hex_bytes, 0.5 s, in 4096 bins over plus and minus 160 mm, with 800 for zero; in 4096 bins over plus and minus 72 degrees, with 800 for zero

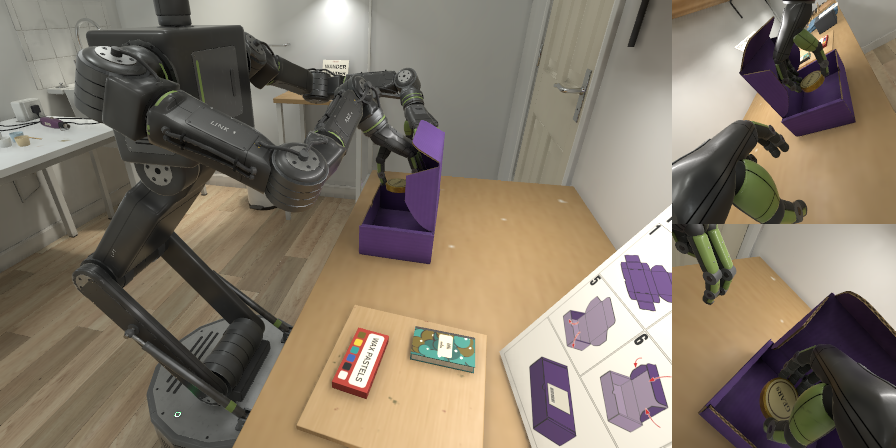R 141 354 849, 0 100 -1, 99 0 -10, 51, tips 15 15 124, 21 80 125, 4 81 125, -13 74 122, -27 76 109. L 217 357 1039, 4 98 -21, -19 21 96, 63, tips 15 -8 124, 23 -86 125, 6 -86 125, -10 -40 67, -21 -39 60. Base. Camera 1241, -1 48 88, 100 1 0

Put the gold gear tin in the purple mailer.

888916BDA800800800A008008008008008008008008008008008008008008008007FF7FA801800800800578800800800800800800800800800800800800800800800800800800
